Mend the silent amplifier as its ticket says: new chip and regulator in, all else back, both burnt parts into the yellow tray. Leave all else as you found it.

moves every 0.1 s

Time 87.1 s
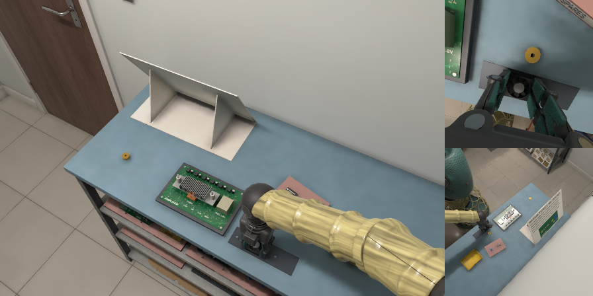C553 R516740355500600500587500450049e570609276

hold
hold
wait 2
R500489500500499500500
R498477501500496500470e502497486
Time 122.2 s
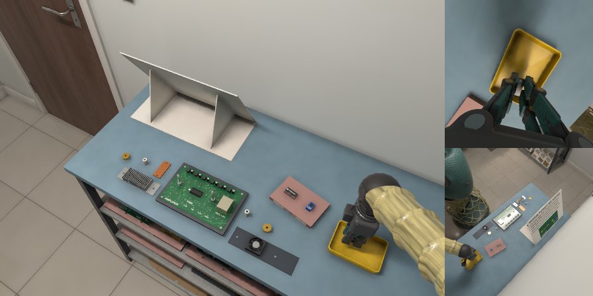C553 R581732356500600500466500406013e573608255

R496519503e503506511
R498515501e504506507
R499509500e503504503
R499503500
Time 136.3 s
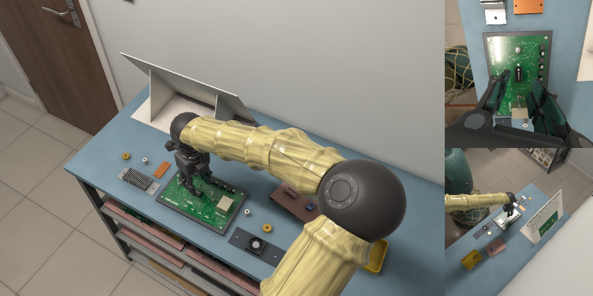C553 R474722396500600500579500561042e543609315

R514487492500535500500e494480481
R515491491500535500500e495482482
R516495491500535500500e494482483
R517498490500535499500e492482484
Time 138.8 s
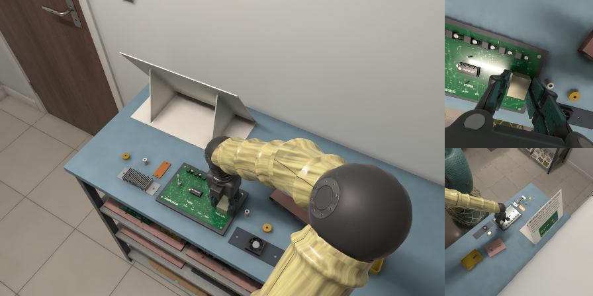C553 R494733385500600500587500450042e537596304

hold
hold
R500500500500500500460
R499500500500500500460
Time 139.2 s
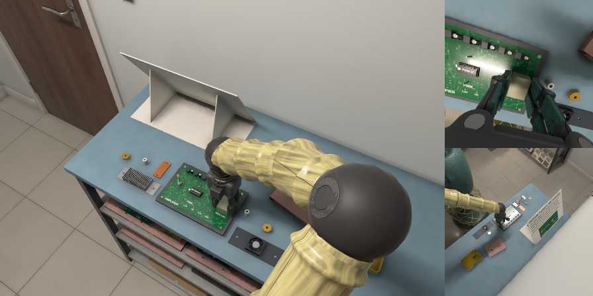C553 R494733385500600500587500450033e537596304

R499500500500500500462
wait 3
R499498500
R499496500
R499494500
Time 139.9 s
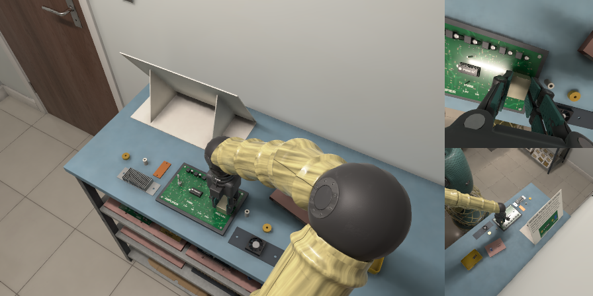C553 R494732385500600500587500450033e537596304

R500495500
R500494500
R500494500
hold
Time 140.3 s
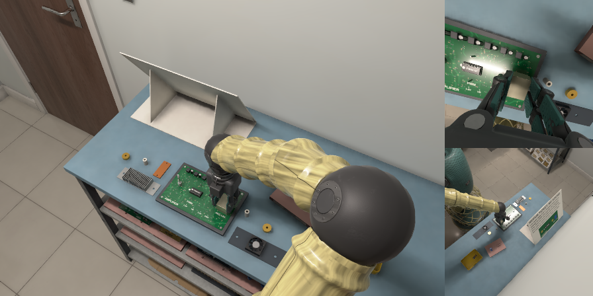C553 R494730385500600500587500450033e537595302

hold
hold
R500489500
R500478501
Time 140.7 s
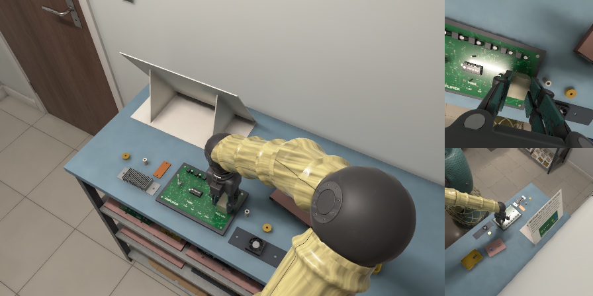C553 R495728385500600500587500450033e537595301

R504474507e505497490
R510478516e507503496
R517491527e507510508
R521506533e506516519
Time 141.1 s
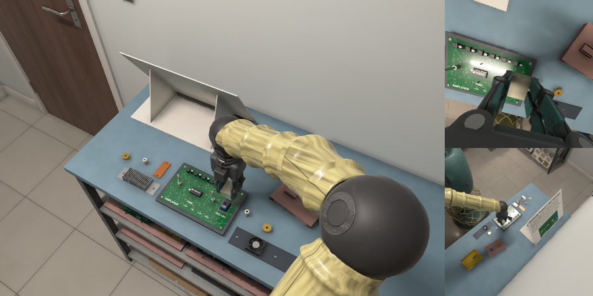C553 R499720391500600500587500450033e539595299

R522518536e505521526
R522524536e504523528
R520527531e503522526
R516527524e503520523
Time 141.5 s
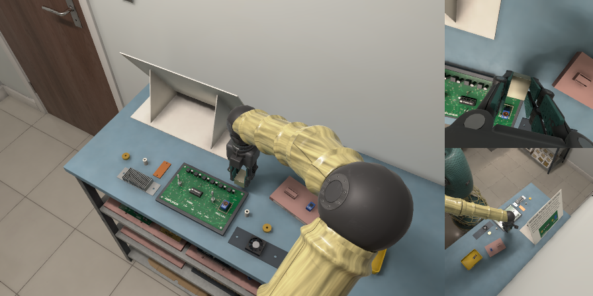C553 R509729406500600499587500450033e542605311

R510522515e501515516
R505516508e500510510
R501509503
R500504500
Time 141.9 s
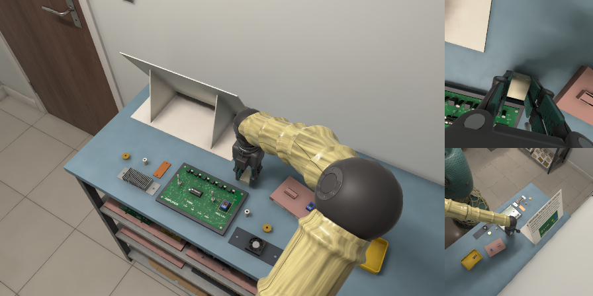C553 R512736410500600500587500450033e543610316

R499502499
R499501500
hold
hold
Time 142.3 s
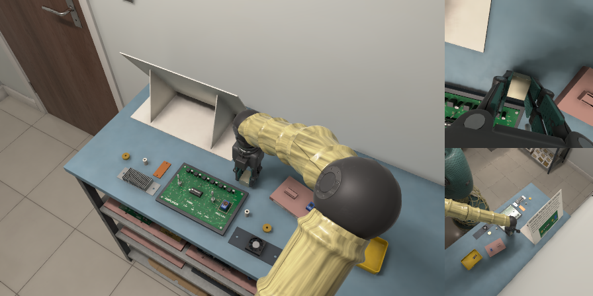C553 R512737410500600500587500450033e542610316

R500500500500500500510
hold
hold
hold
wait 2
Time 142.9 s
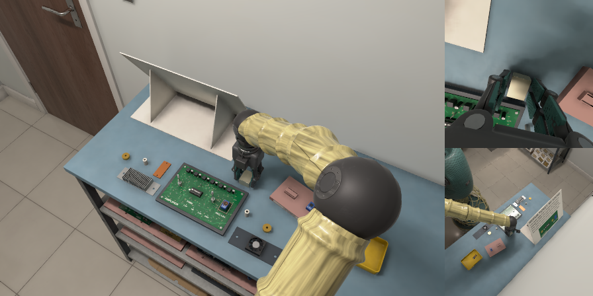C553 R512737410500600500587500450043e542610316

R499490499
R498480498500500500482
R494473491
R488472482e499483480
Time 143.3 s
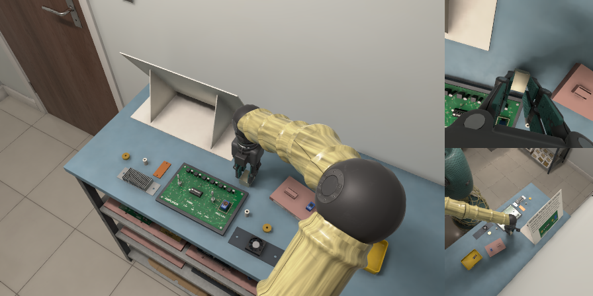C553 R511730409500600500587500450025e542607313

R482476473e499480477
R478482466e496479477
R476486463e494480477
R477490464e494483479
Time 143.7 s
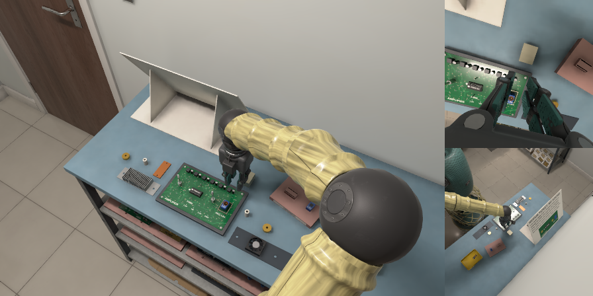C553 R502722396500600501587500450025e540597302

R481494470e495487484
R485498477e496491490
R490501486e497495495
R495503493e498499499
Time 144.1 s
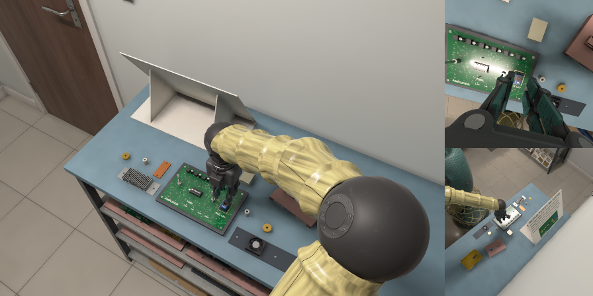C553 R495720385500600501587500450025e538593297

Re500501501
hold
hold
hold
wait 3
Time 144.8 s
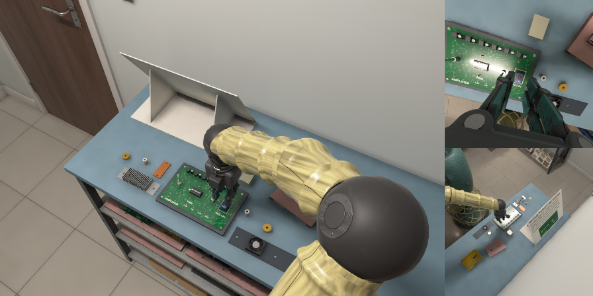C553 R494721385500600500587500450025e538593297

R499508499
R499518499
R500524500e498507514
R500524500e498508514
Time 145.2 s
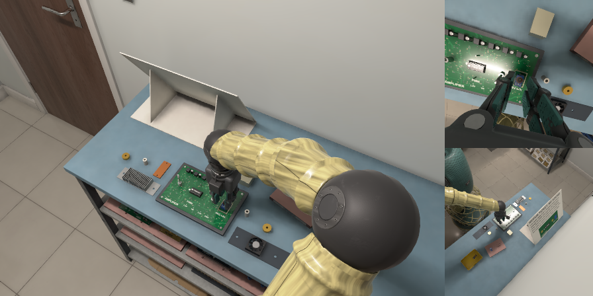C553 R494727385500600500587500450025e537595301

R500519500e498506511
R499513499e498504508
R499507500e499502504
R500504500e499502502
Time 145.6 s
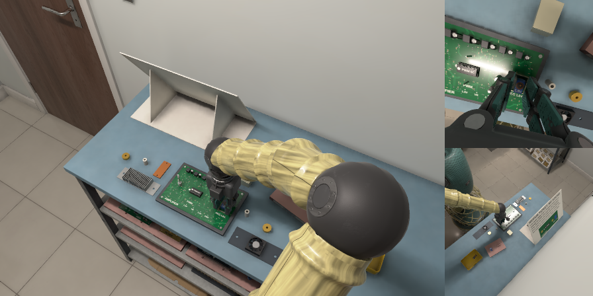C553 R494734385500600500587500450025e536597305

Re500501501
hold
R499499500500500500474
hold
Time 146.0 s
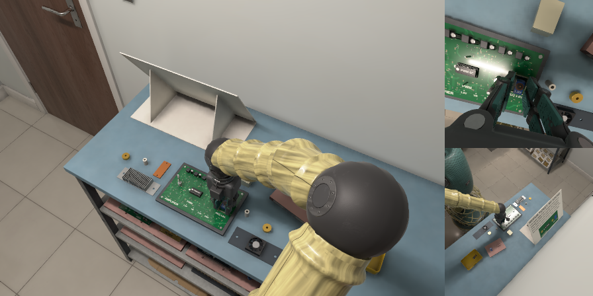C553 R494734385500600500587500450025e536597305

R500500500
hold
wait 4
R500498500
R500496500
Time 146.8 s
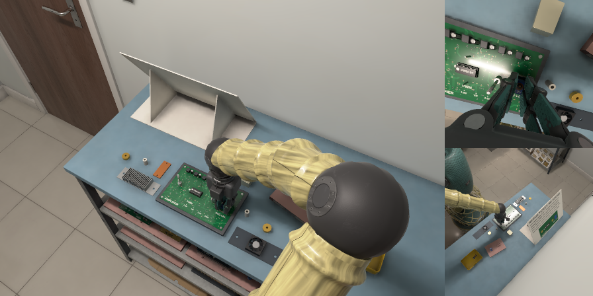C553 R494734385500600500587500450015e536597305

R500494500
R499492500
R499492500
R499494499
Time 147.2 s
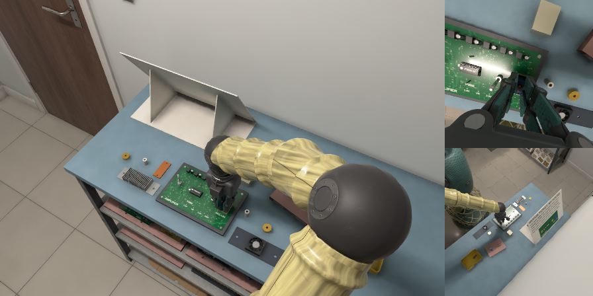C553 R494732385500600500587500450015e536596303

hold
R500499500
hold
hold
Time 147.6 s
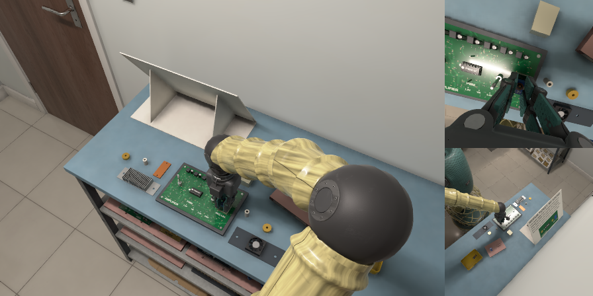C553 R494731385500600500587500450015e536595303

R507492497500504500500
R516485494500509500500e507494482
R530486489500515500500e512493476
R542492486500520499500e512493473
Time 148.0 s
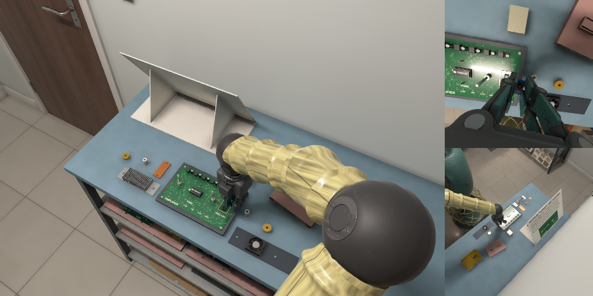C553 R504726381500600500577500436015e539593296

R548497485500525499500e511492473
R550499483499529499500e506492475
R549499483499531499500e502491478
R549500484500533499500e499491480
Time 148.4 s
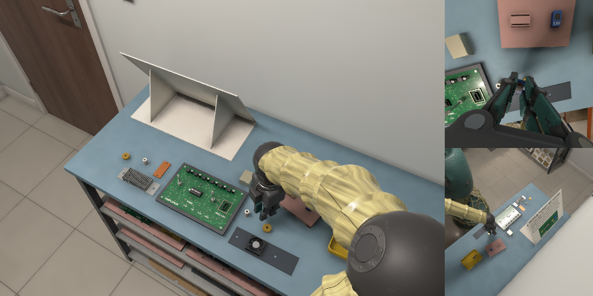C553 R525726373500600500543500410015e543590284

R550500484500535499500e497490483
R549500483500536499500e495491485
R549500483500536499500e494491488
R549500484500536499500e494493491
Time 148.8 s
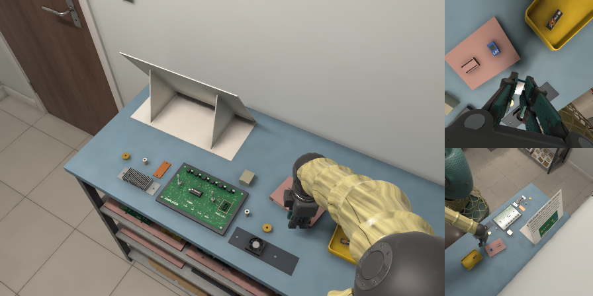C553 R547726365499600500490500400015e543587277

R550500484499535499500e495494494
R550500484499534499500e496496495
R549500484500533499500e497497497
R549500484500531499500e499499498
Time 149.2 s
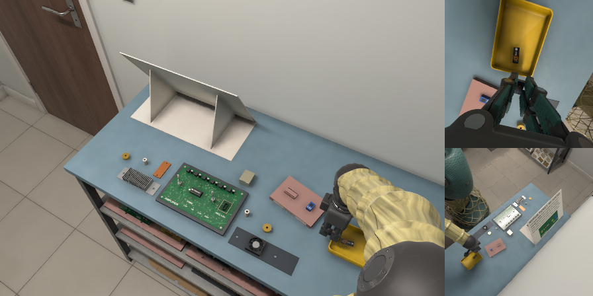C553 R569726358499600500442500418015e542586274

R549500484500527499500e503501498
R547501484500523499500e506504499
R541503486500518499500e507505500
R532505490499512499500e507506501
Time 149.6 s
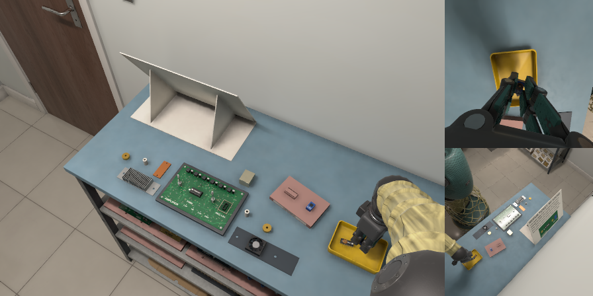C553 R588727351499600500420500440015e545587272

R520505494e506505502
R509505497
R503502499500500499500
hold
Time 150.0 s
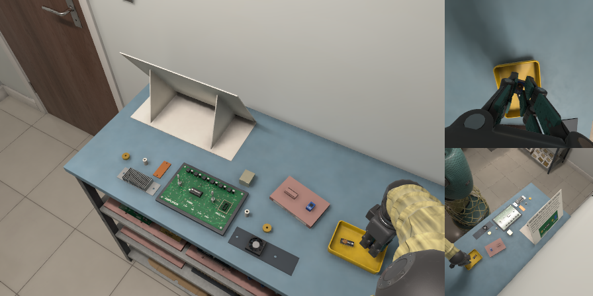C553 R592729349500600499418500443015e547589273

hold
hold
R499509500
R499518501
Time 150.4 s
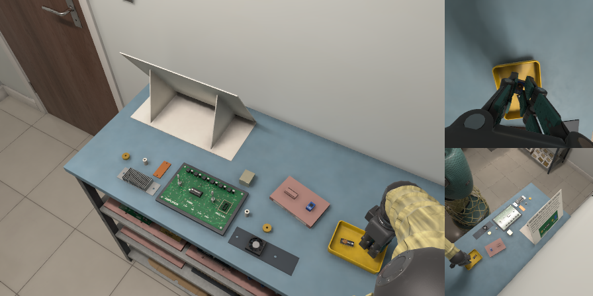C553 R592732349500600499418500443015e547589274

R500519501
R500515500
R499508499
R499503499
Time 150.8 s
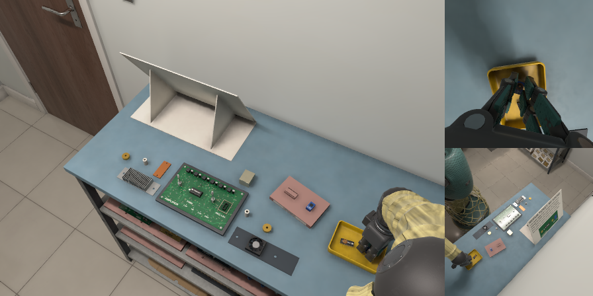C553 R592737349500600500418500443015e549592278

R499501500
hold
hold
hold
R499499500500500500511
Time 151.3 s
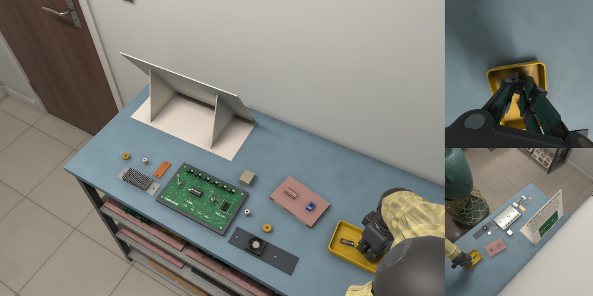C553 R592738349500600500418500443015e549592278

hold
hold
hold
hold
hold
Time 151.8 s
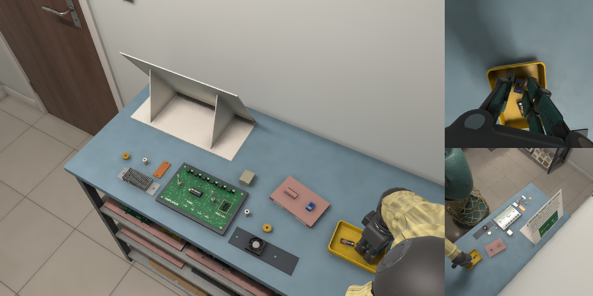C553 R592737349500600500418500443026e549592278

R500490500500499500500e501497491
R498480502500496500500
R489478509500485500500
R480482518500474500500
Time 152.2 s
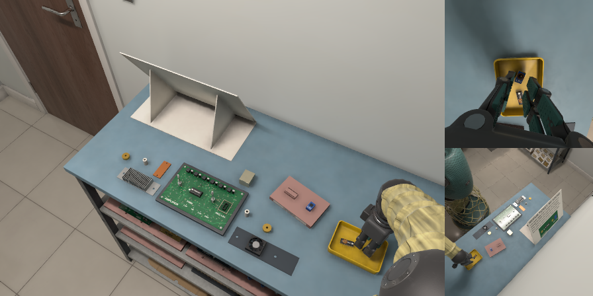C553 R589730352500600500428500430026e549590274

R474490524500464500500e511506493
R473496526500457500500e518511495
R473499525500454501500e520515498
R474499525500454501500e521517500
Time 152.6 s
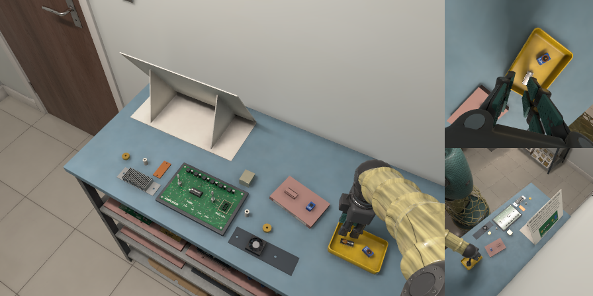C553 R579728362500600500476500403026e554594272

R473500525500454501500e521519502
R473501525500455500500e520519506
R472502526501456500500
R471502527500457501500
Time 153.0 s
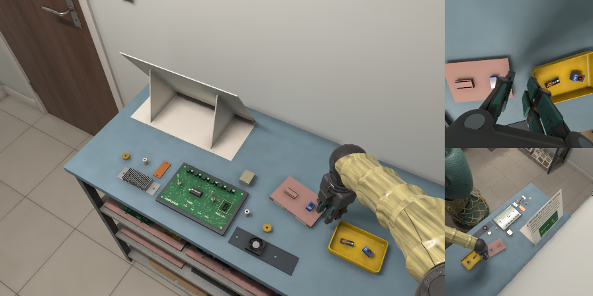C553 R566729375501600500550499414026e562602275

R473503525500466501500
R477505521501477501500e505513516
R485506513501489500500e503508511
R493505506e501504507
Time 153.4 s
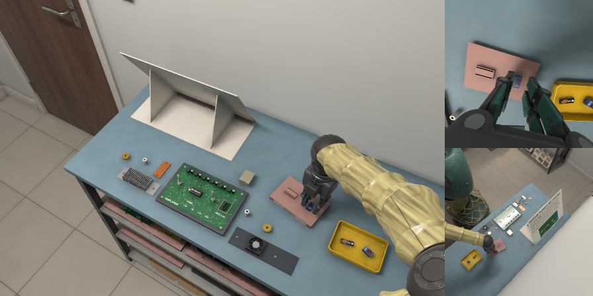C553 R558731383501600500573499432026e564607282

R497502502e500501502
Re500501500
hold
hold
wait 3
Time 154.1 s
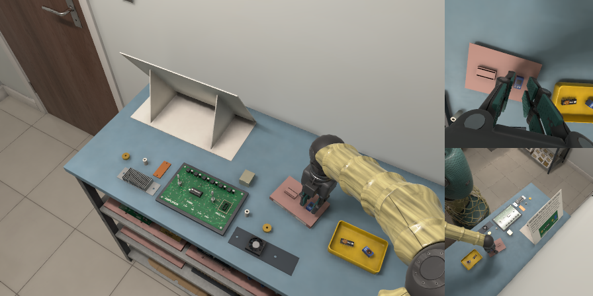C553 R558732383500600500573500432026e564607283

R499506500
R499511500
R500511500
R500508500
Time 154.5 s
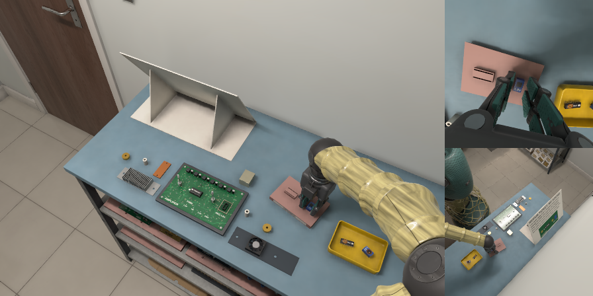C553 R558735384500600500573500432026e564608285

R499504500
R499502500
hold
hold
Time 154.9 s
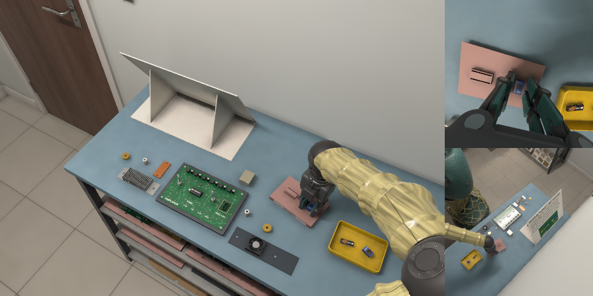C553 R558737384500600500573500432026e564609286

R499499500500499501474
hold
R500500500500500500500
hold
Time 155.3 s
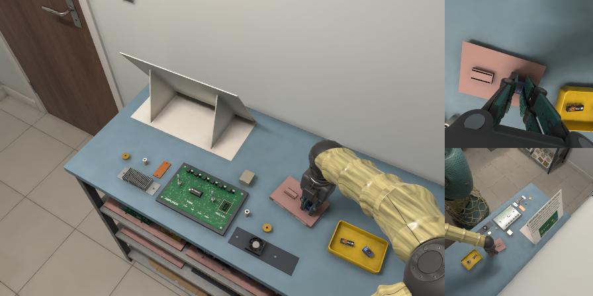C553 R558737384500600500573500432015e565609285

hold
hold
R499489500
R497479500
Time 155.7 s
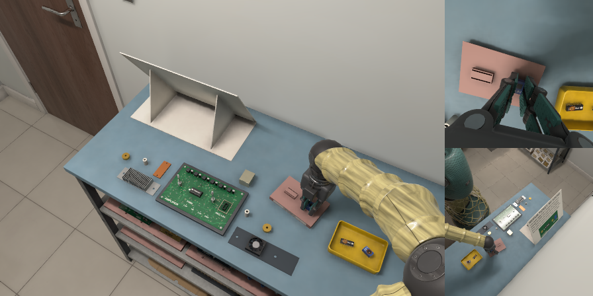C553 R558736384500600500573500432015e565608285

R485475499500499500500e493489493
R471480499499497500500e490488498
R458489500500496499500e484487505
R450495501500495500500e481488511
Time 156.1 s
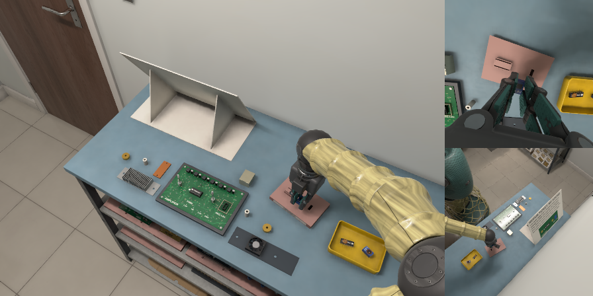C553 R546727384500600500576500435015e560603284

R446499499500494500500e480489514
R446500499500493501500e480491515
R446501500500493501500e479492516
R446501500500494501500e478493517
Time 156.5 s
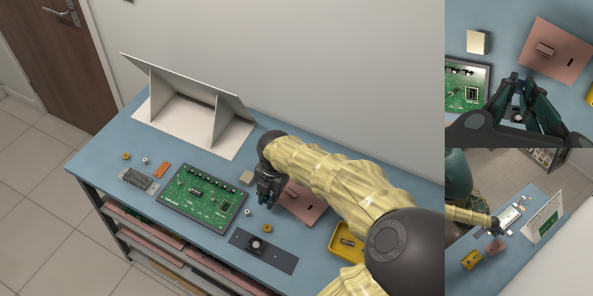C553 R523727384500600500582500442015e550598291

R447501499500494500500e477493517
R448502499500494500500e477494518
R454503500500496501500
R464504500500498501500
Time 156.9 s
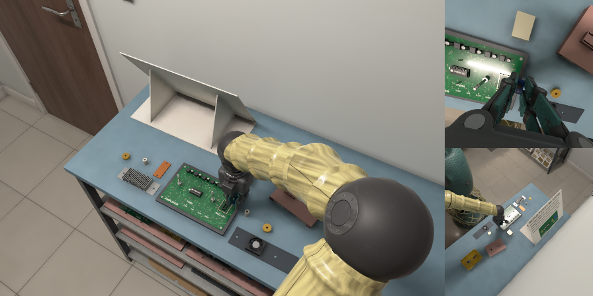C553 R501728385501600500586499449015e539595299

R478505500
R489506500500499501500
R496504500
hold
